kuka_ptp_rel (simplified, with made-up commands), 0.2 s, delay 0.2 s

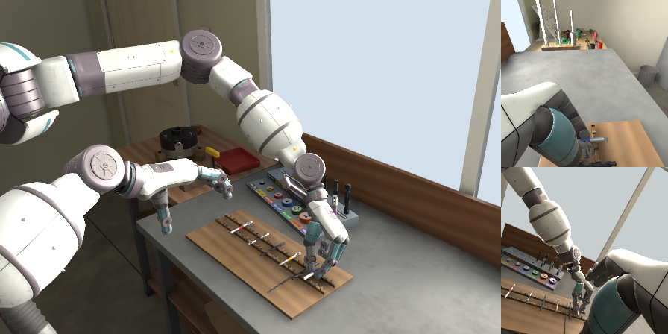R joints 93 34 -73 126 -134 53 -134, 578 162 282, 12 38 -92, 58 72 37, 119, tips 21 -14 152, 30 130 154, 6 130 154. L joints 121 53 -136 79 -17 24 145, 789 348 42, -17 -46 -87, -96 26 5, 0, tips 21 -46 152, 24 -70 154, 9 -54 81. Torso joints 476. Base. Camera 1068 -556 790, -40 81 -44, 91 42 -5

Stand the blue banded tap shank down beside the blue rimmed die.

L: PTP_REL {A1 -2.88, A2 6.43, A3 8.60, A4 1.55, A5 0.31, A6 4.48, A7 -14.28}
L: SET_middle({middle_x 0.1, middle_y -1.1, middle_z -1.2})
